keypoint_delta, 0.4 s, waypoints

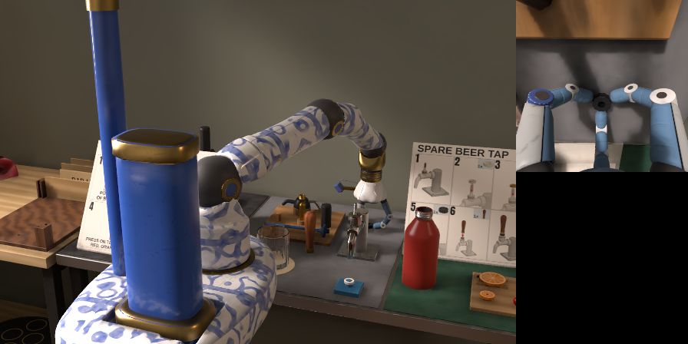R 310 787 1720, 0 100 -1, 74 1 67, 28, tips 0 -23 132, 20 10 132, -19 10 132. Base. Camera 786, 0 34 94, 100 1 0

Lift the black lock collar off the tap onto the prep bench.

R500495499486500487514500513t500489501i510507501m490508501 B500500500
